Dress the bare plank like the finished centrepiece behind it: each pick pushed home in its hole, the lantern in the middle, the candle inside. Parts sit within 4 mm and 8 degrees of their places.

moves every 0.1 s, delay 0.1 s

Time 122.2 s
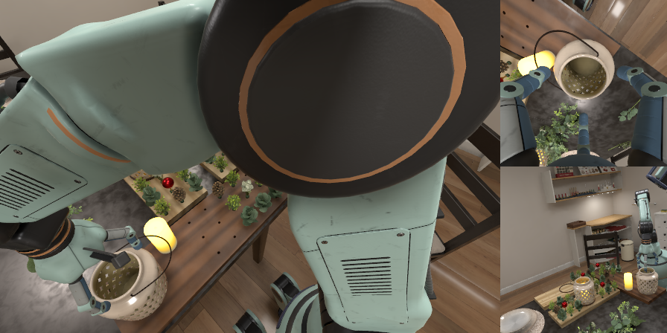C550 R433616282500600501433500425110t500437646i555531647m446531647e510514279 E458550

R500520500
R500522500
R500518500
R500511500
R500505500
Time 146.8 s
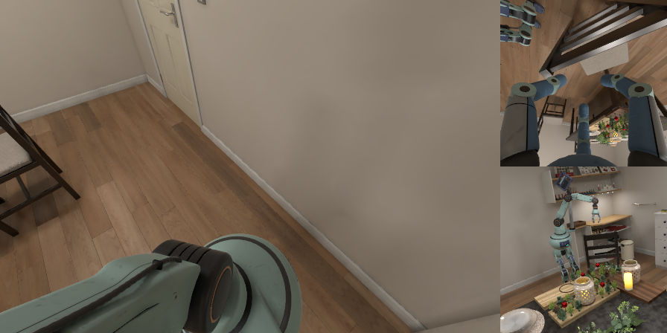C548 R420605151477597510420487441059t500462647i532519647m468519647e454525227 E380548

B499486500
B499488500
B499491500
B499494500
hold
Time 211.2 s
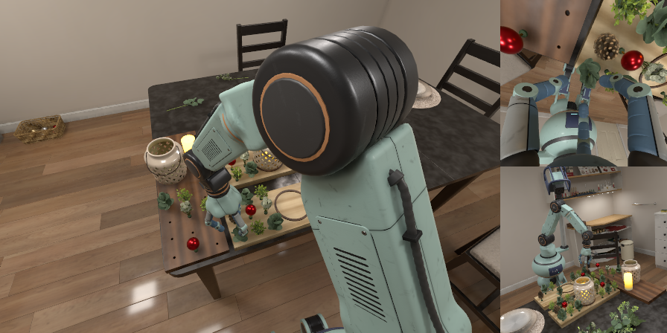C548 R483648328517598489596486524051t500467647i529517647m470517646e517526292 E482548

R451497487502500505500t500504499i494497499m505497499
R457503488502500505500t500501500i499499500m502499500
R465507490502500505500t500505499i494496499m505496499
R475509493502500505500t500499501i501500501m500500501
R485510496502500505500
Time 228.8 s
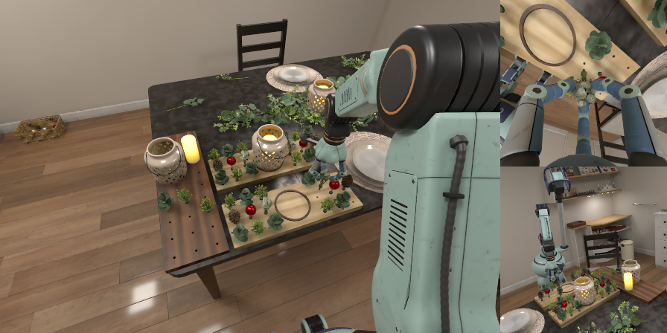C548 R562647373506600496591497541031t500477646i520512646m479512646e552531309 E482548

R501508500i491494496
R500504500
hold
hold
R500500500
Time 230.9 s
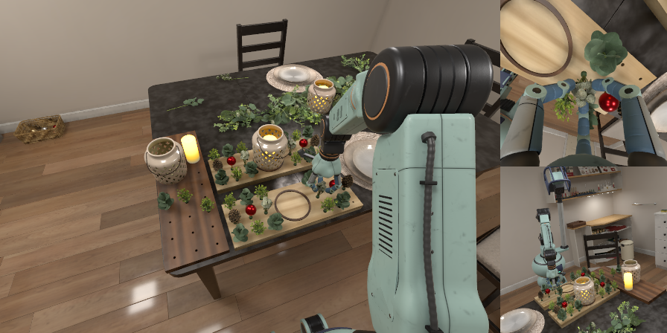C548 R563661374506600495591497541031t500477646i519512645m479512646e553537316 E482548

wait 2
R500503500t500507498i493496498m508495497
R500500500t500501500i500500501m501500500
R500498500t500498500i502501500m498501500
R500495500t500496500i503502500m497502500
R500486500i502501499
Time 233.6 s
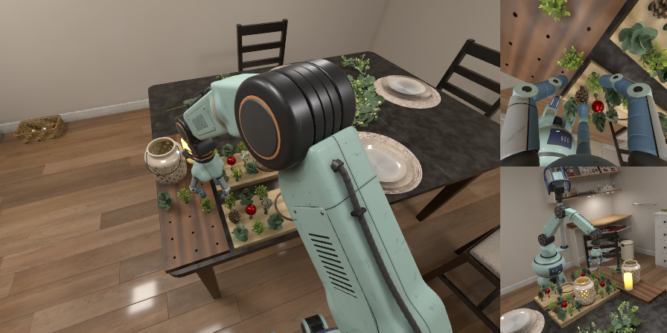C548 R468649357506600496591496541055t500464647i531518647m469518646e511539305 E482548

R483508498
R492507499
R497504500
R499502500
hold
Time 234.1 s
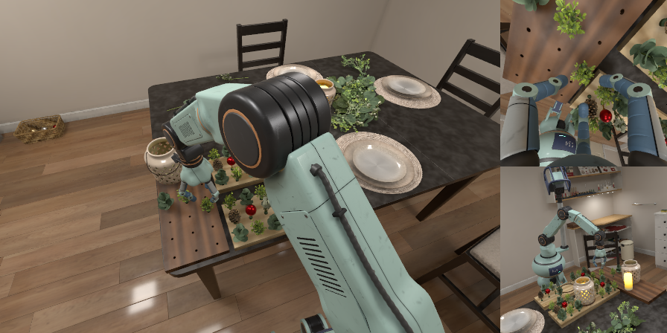C548 R462651357506600496591496541055t500464647i531518647m469518646e508542305 E482548

hold
hold
R500511500
R499522501
R499527501
R500525500
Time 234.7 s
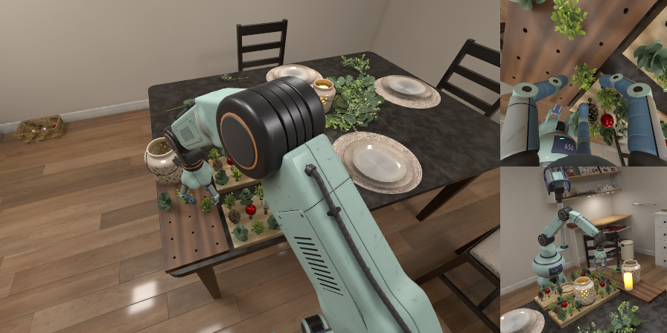C548 R462658357506600496591496541055t500464647i531518647m469518646e506546308 E482548

R501520500
R500514500
R500507500
hold
hold
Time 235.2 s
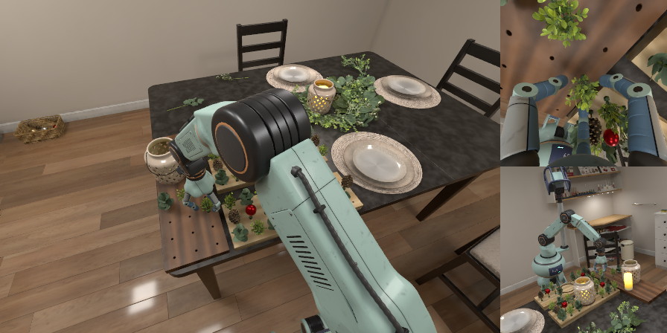C548 R462666357506600496591496541055t500464647i531518647m469518646e505549309 E482548

Rt500505500i496498500m504498500
hold
Rt500505500i496498500
Rt500505500i496497500m504498500
Rt500501500i500499500m504498500
Rt500502500i498499500m501499500
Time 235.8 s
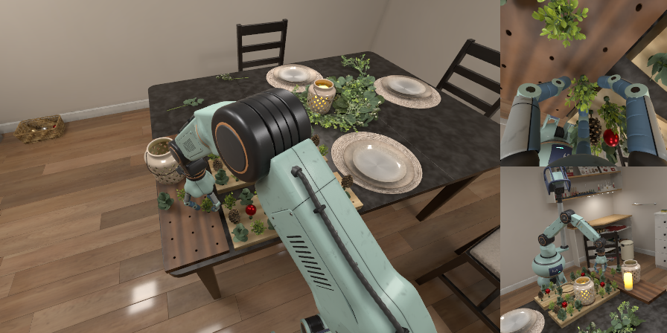C548 R462666357506600496591496541047t500470647i528516647m473516647e505549309 E482548

Rt500507498i492495497m507496498
Rt500512496i485491494m512493495
R500500500t500514494i482489492m516490493
R500498500
R500496500t500513495i483490493
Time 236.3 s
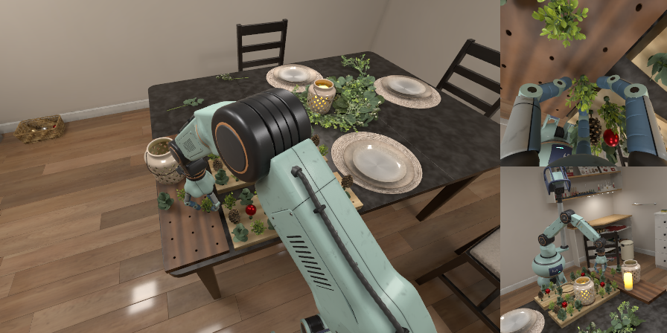C548 R462666357506600496591496541044t500471646i526516646m474515646e505549309 E482548

R500493500
R500491500
R500488500
R500484500
R500477500500498500500
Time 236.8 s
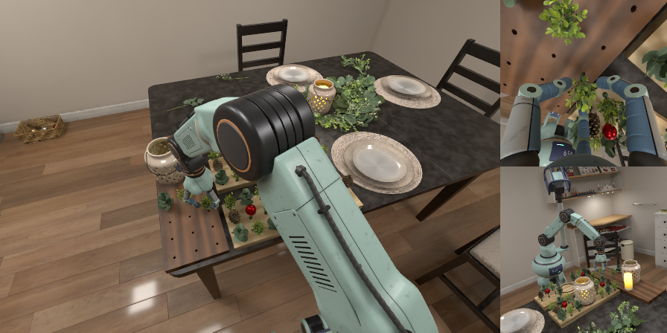C548 R462661357506600496591496541044t500472646i526516646m474515646e506546308 E482548

R502470501500496500500
R509462503500494500500
R519458506500493500500
R530463509499494500500
R538471512499494500500t500512496m516491493
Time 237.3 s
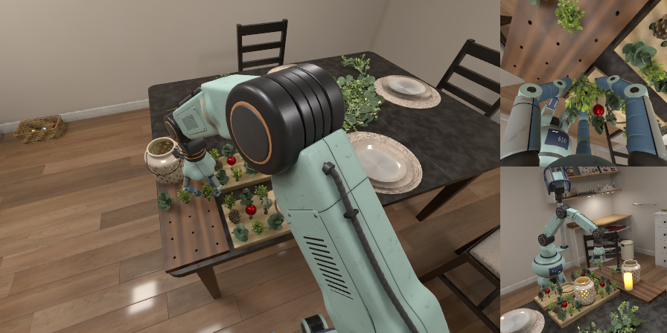C548 R468642359506600497587497549044t500472646i526516646m474515646e515535303 E482548

R542481514500493500500
R546487514500493499500
R547493514500493499500
R548496515499493499500
R549498515499493500500
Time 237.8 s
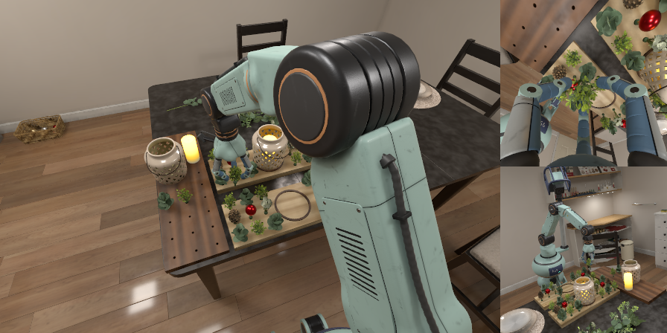C548 R492634367506600498580497560044t500471646i526516646m474515646e527529302 E482548

R548498515500493500500
R548498515501493499500
R548499515500494499500
R549499515500494500500
R549499515500493500500
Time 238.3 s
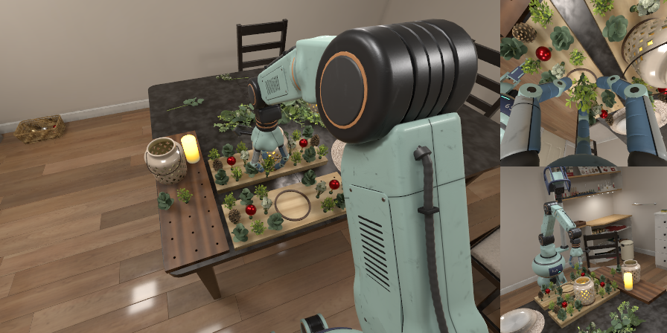C548 R519633376506600498572497570044t500471646i526516646m474515646e537528304 E482548

R548498514500493499500
R548499515500493499500
R548500515500493499500
R548502515500493500500
R547506515500493500500
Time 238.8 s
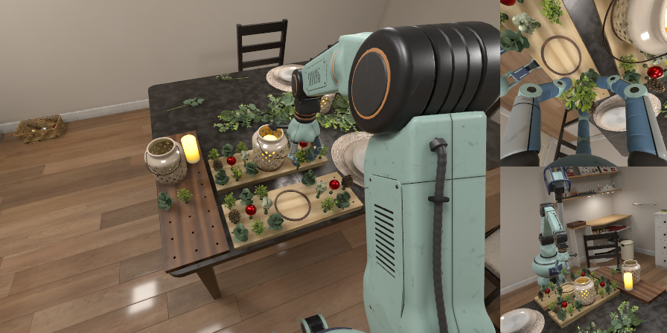C548 R545632384507600499561497579043t500471646i526516646m474515646e546530309 E482548

R546512514500494499500
R542521513500494499500
R536529511500493500500
R524533508501493500500
R514533504501493499500
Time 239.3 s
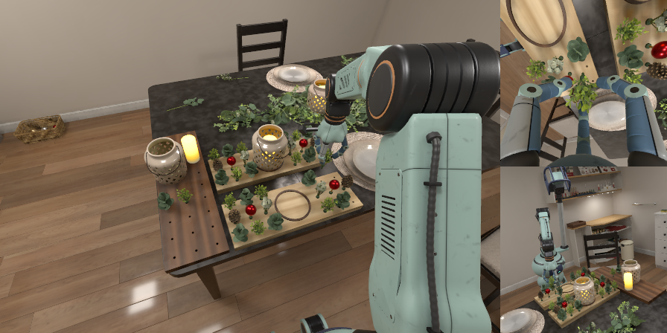C548 R568643392506600499551497586043t500471646i526516646m474515646e555539318 E482548

R506526501501494499500m517492493
R501519500500496500500
R500512500500498500500
R500507500
hold
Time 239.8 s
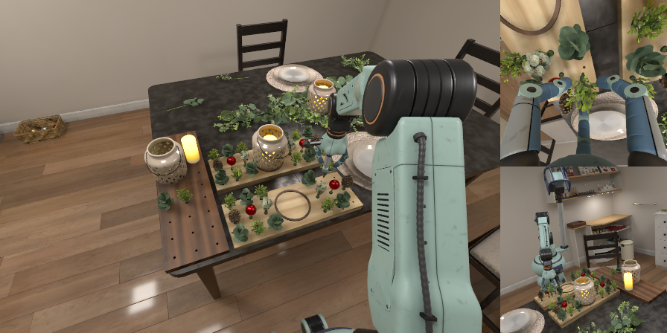C548 R570654392507600500544497590043t500471646i527515646m474515646e556543321 E482548

hold
hold
R498507499503500501500
R497514498505500501500
R498513499
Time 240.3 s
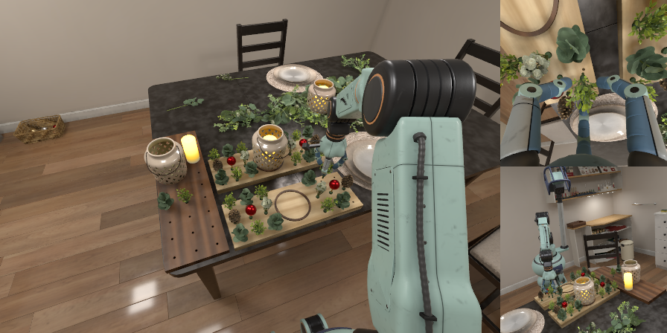C548 R570658392506600504544493590043t500471646i527515646m474515646e556543321 E482548

R500508500
R501506500501500500500
R501505500
R500505500
R500505500
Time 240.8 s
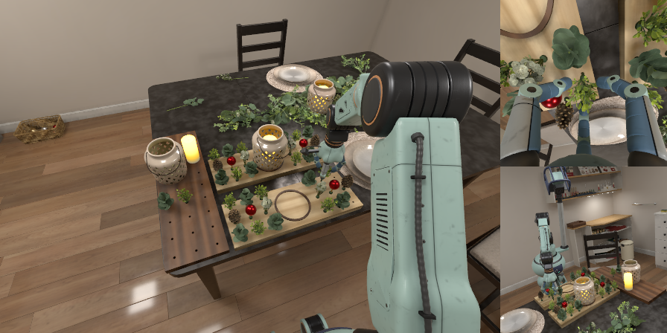C548 R570661392506600506544492589043t500471646i527515646m475515646e556544322 E482548

R500506500
R500508500
R500510500
R500511500
R500509500
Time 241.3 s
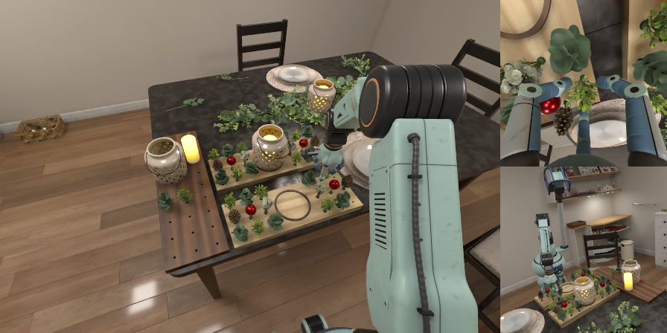C548 R570665392506600506544492589043t500471646i527515646m475515646e556546323 E482548

R500507500i482491493m515491493
hold
R500505500
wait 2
R500502500t500506498i491495497m508495498
R500500500t500499500i500499500m501500500
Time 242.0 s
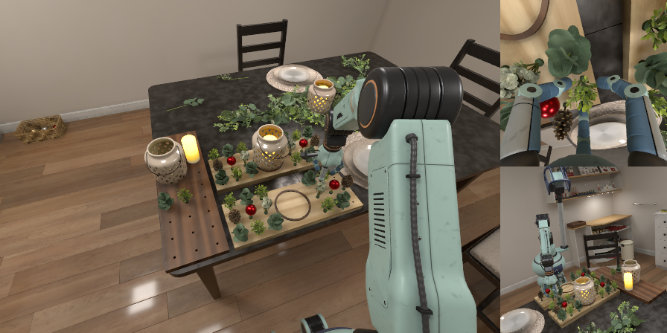C548 R570665392506600506544492589044t500471646i526516646m474515645e556546324 E482548

R500498500t500498500i502501500m498501500
R500495500t500496500i503502500m497502500
R500486500
R500476500500499500500t500497500
R497466499500497500500t500498500
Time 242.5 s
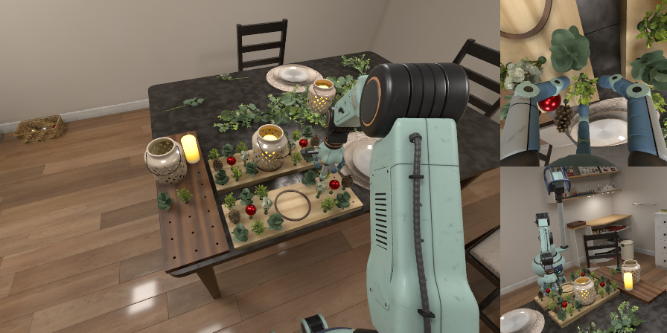C548 R570659392506600506543492590052t500467646i530518646m471517646e556543321 E482548

R491459498500495499500t500496500i503501500m497502501
R479458496500494498500m497502501
R466463493501494498500t500497500
R456473491501494498500m498501500
R451484490500494499500
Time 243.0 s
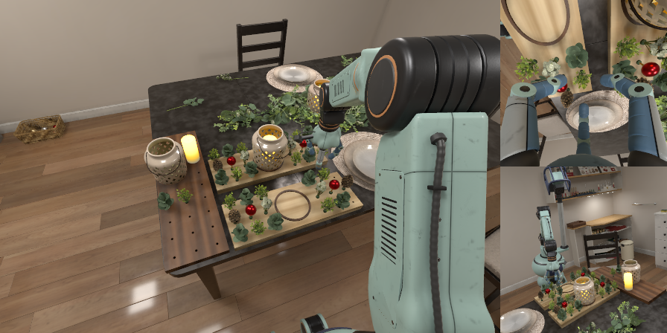C548 R556640389508599508533489594059t500462646i532519646m468519646e549531310 E482548

R447491490500494499500m499500500
R446496490500494499500
R446499489500494498500
R447501489500494498500
R447501490501494499500
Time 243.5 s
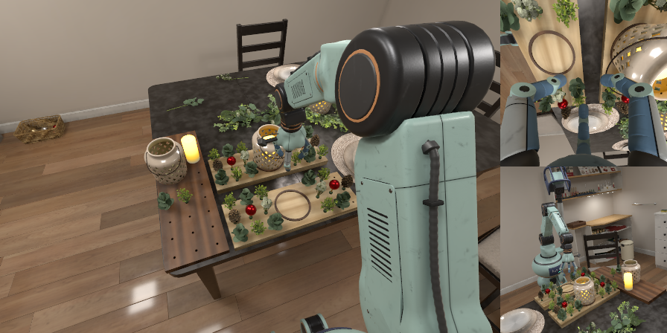C548 R527637383511599510522488597059t500462646i532519646m467519646e537529305 E482548

R447501490501494499500
R447501489500494499500
R447501489500494499500
R446501489500494499500
R447501490500494499500
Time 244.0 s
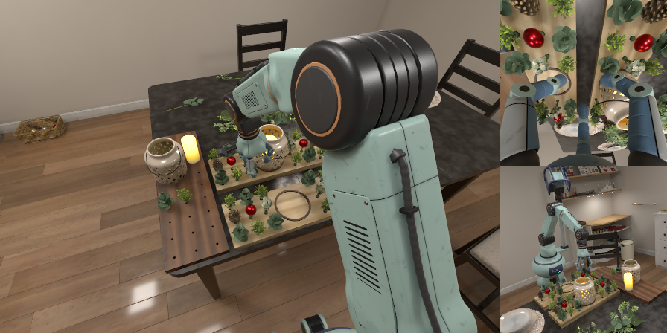C548 R498638376513598512510487599059t500462646i532519646m467519646e525531304 E482548

R448501490500494499500
R448501489500494498500
R447501489500494498500
R446501490500494499500
R447501490500494499500
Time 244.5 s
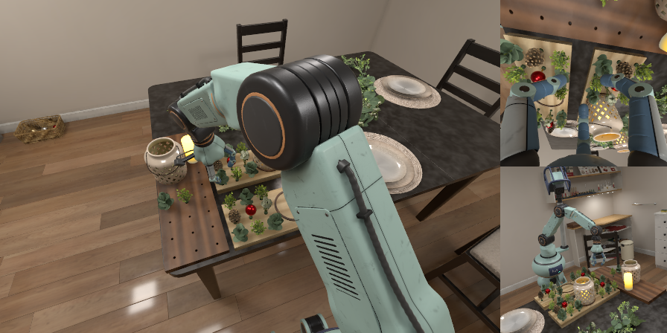C548 R469638370515598514499487599059t500462646i533519646m467519646e511538303 E482548

R447501489500494499500
R446503489501494499500
R447505489501494498500
R448508490500494498500
R450512490500494499500
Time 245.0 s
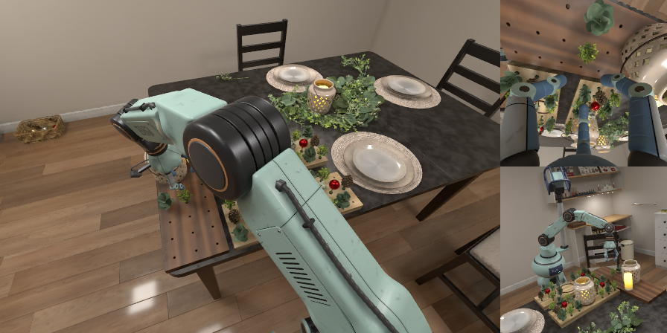C548 R440640363517597516487486598059t500462646i533519646m467519646e494552302 E482548

R458517492500494499500
R468520494500493498500
R482519496500494498500
R491517498500495499500
R497511500500496500500
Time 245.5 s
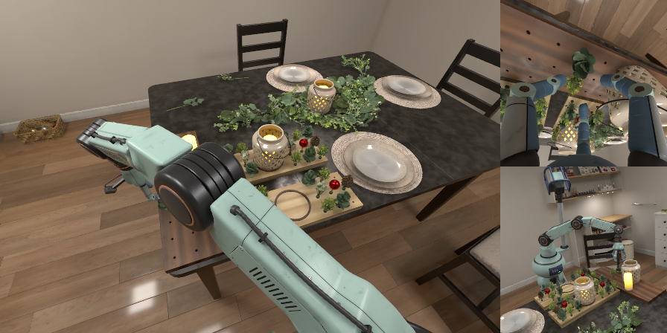C548 R425649360518597517476488596059t500462646i533519646m467519646e483568301 E482548

R499506500
R500503500
hold
hold
hold
R500512499
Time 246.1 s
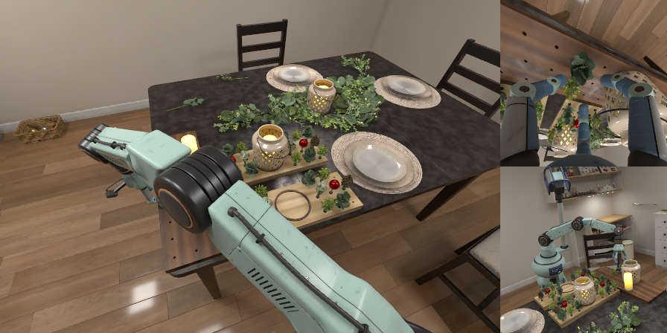C548 R425651360518597518474487596059t500462646i533519646m467519646e483569302 E482548

R500525498
R500531498
R500529499
R500523500
R500516500
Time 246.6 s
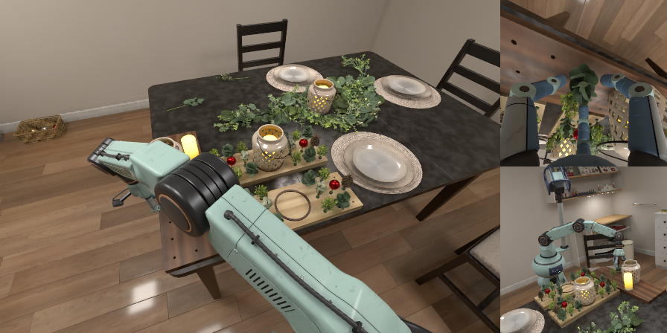C548 R425664359518597517474487596059t500462646i533519646m467519646e481576303 E482548

R500508500
hold
hold
Rt500504500i496498500m504498500
hold
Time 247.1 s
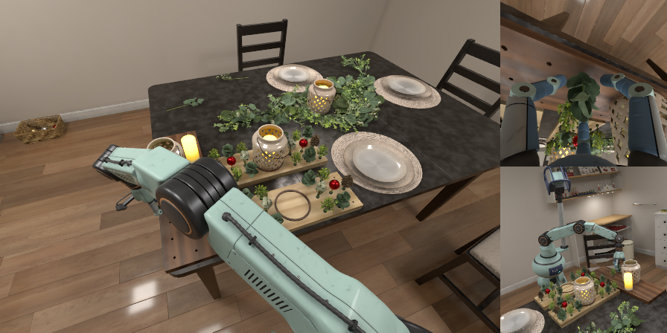C548 R425667359518597518474487596059t500462646i532519646m467519646e481577303 E482548

Rt500504500i496498500m504498500
Rt500504500i496498500m504498500
Rt500504500i496498500m504498500
Rt500499500i496498500m501499500
Rt500501500i499500500
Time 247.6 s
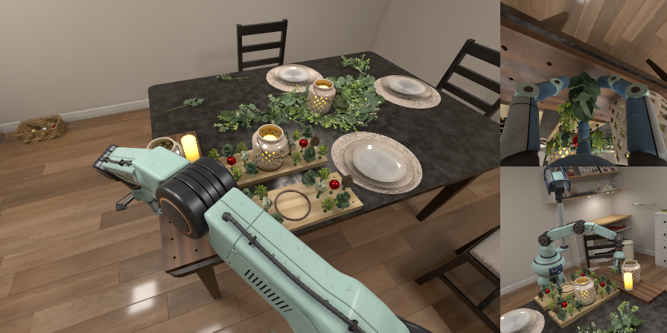C548 R425667359518597518474487596049t500468647i527516647m472517647e481576303 E482548

Rt500506499i494496498m507495498
Rt500512497i488493495m514492495
Rt500514495i484490493m518490493
hold
R500498500i485492494
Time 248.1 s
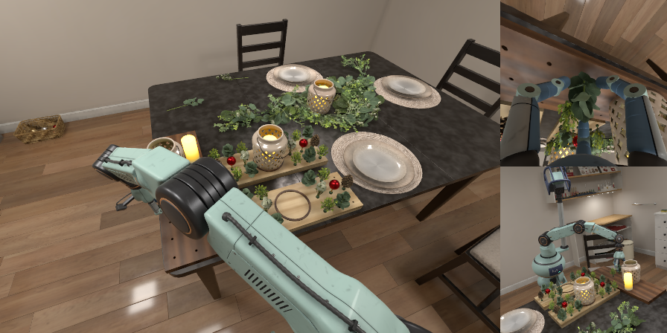C548 R425667359518597517474487596045t500469646i526514646m473516646e481577303 E482548

R500496500
R500493500t500512496i484492494
R500491501
R500488500
R500484500
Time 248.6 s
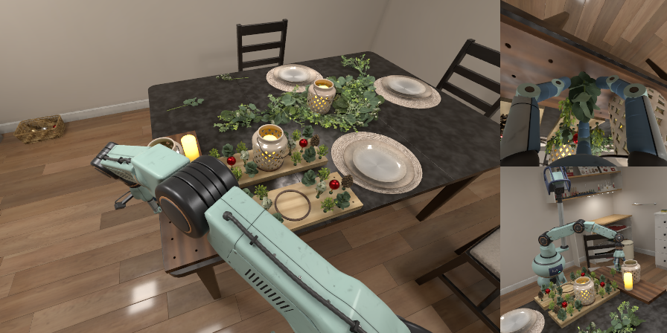C548 R425664359518597517474487596045t500469646i526515646m473516646e482574302 E482548

R500476500500497500500
R502469501500493500500
R512461502500490499500
R522456504500488499500
R535463507499488500500
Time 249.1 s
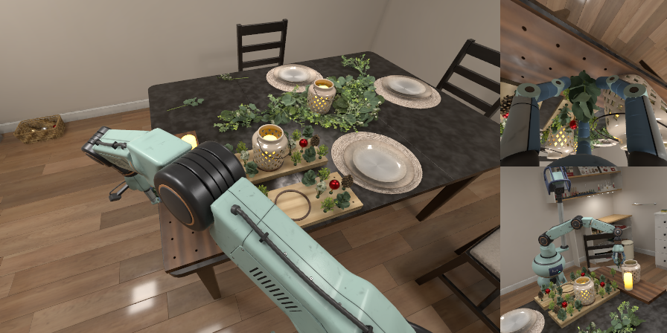C548 R428648360516597520463487592045t500469646i526515646m473516646e488559300 E482548

R545472510499488500500
R550483511500488500500
R553490511500488500500
R554495511499488499500
R553498511499487499500
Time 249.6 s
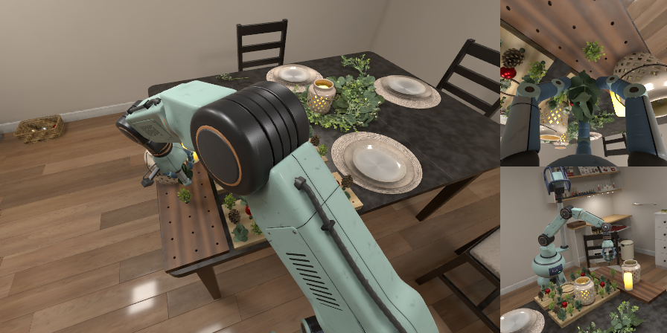C548 R453636366510597523443487581045t500469646i526515646m473516646e507538299 E482548

R554500511500487500500m516489493
R555500511500488500500
R554500511500488499500
R553500512499488499500
R553500512499488499500
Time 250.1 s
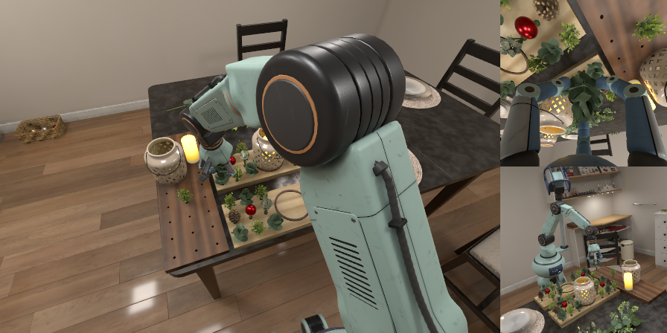C548 R483636373505597525425487565045t500469646i525515646m473516646e523528298 E482548

R554500512500488500500
R554500511500488500500
R554500511500488499500
R553500511500488499500
R554500511500487500500
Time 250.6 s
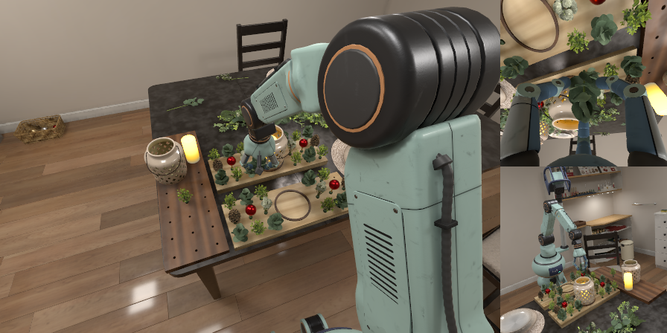C548 R512636380499597525412487547045t500469646i525515646m473516646e536524298 E482548

R554500512500487500500
R554500512500487499500
R554500512499488499500
R554500512500488500500
R553501512500487500500
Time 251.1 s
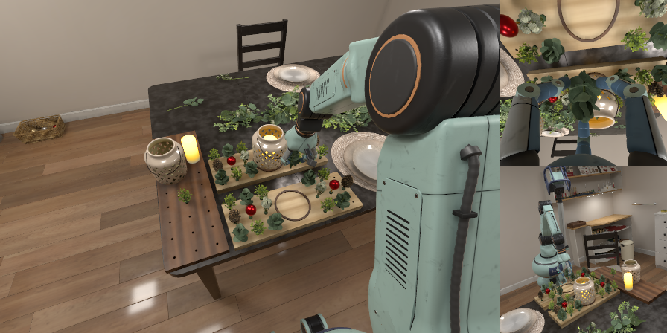C548 R542636387493597524404487525045t500469646i525515646m473516646e548525302 E482548

R554502512500487499500
R554505511500487499500
R553509511500487500500
R550517511500488500500
R545525510500488500500
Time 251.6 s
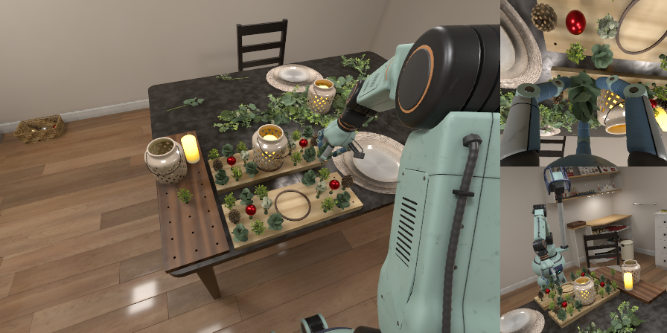C548 R571639394487597522401487501045t500469646i525515646m473516646e562533311 E482548

R533529508500488499500
R521531505501488499500
R510525502501488500500
R505519501500489500500
R502512501500493500500
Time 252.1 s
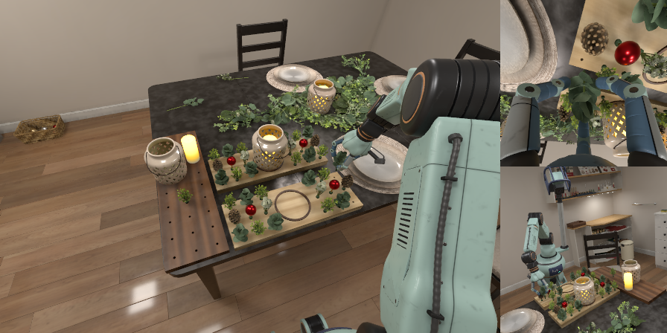C548 R584654397483597518403487478045t500469646i525515646m473516646e570544320 E482548

R500507500
hold
hold
hold
R501507498503500498500
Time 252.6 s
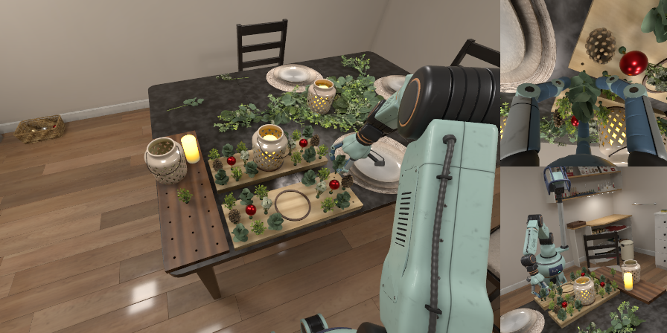C548 R584656397482597518404487475045t500469646i525515646m473516646e570545321 E482548

R501514497506500497500
R500512498505500498500
R500507500
R500505501
R500505501
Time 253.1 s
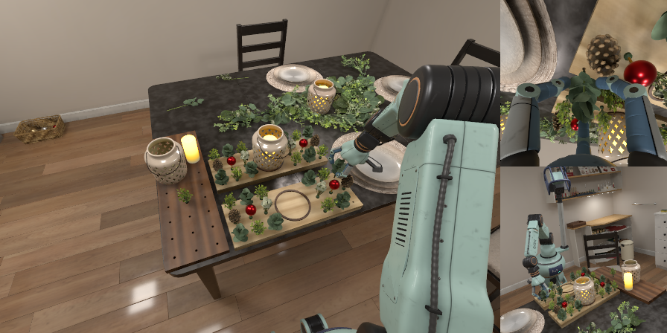C548 R585661397485596524404491474045t500469646i525515646m473516646e570545321 E482548

R500505500
R500505500
R500506500
R500509500
R500510500
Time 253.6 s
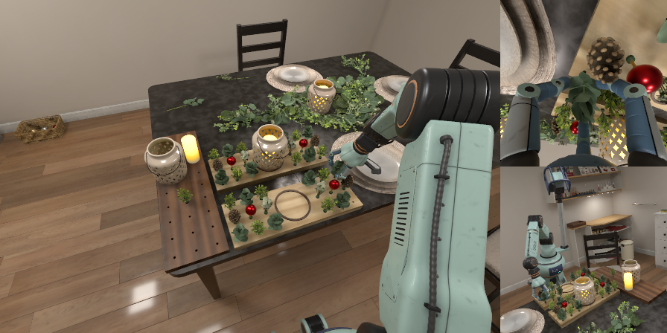C548 R585664397485596524404491474045t500469646i525515646m473516646e571547322 E482548

R500510500
R500509500
R499507500
R499505500i486492495m517491493
hold
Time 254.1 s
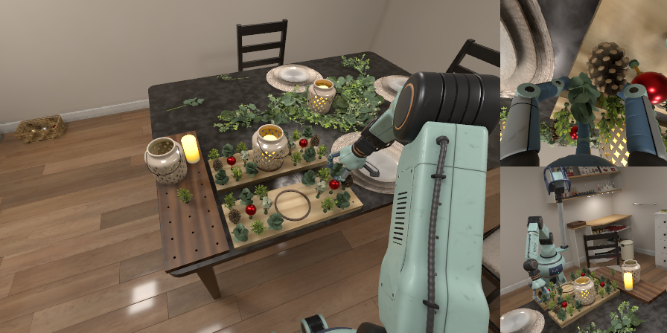C548 R585667397485596524404492474045t500469646i525515645m472516646e571548323 E482548

hold
R499503500t500506498i493496498m509495497
R499501500t500499500i499500500m500500501
R499500500t500498500i502501500m498501500
Rt500497500i503502500m497502500
R500501500
hold
Ri502501500
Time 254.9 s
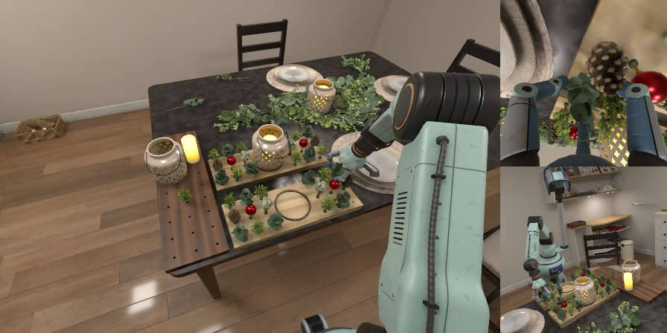C548 R585667397485596524404491474052t500465646i528516646m469517646e571548323 E482548

Rt500499500i503501500
R500497500i503501501
R500494500m500501500
R500486500
R500477500500501500500
R497466499499505500500t500499500
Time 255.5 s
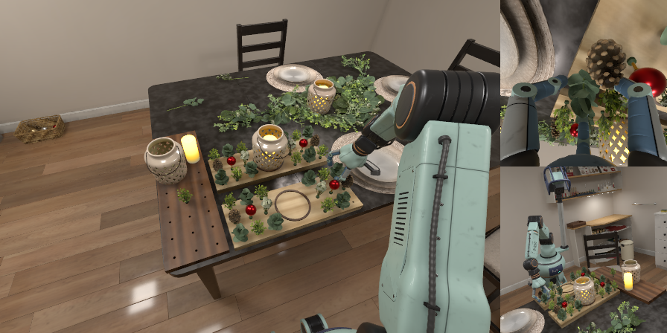C548 R585663397485596524404492474056t500464646i531518646m469518646e570545320 E482548

R491458498498510501500t500500501i499499500m501500500
R478458496498512501500i500500501m500500501
R466465493499512501500i500501500
R457474492499512501500i501500500
R451482491498512502500
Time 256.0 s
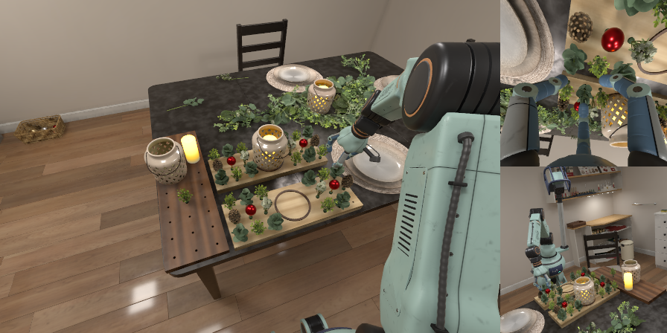C548 R574642394488596524401490493056t500464647i531518647m469518647e560531310 E482548

R449490490498512502500
R448496490498513501500
R447499490498513501500
R446500489498512501500
R448500489498512501500
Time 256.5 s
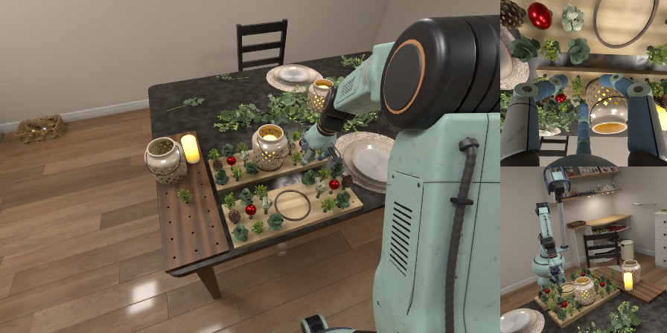C548 R545639388492597524402488517056t500464647i532518647m469518647e547526303 E482548

R448500490498512501500
R447501490498512502500
R448501490498512502500
R447500490498513501500
R447500490498513501500
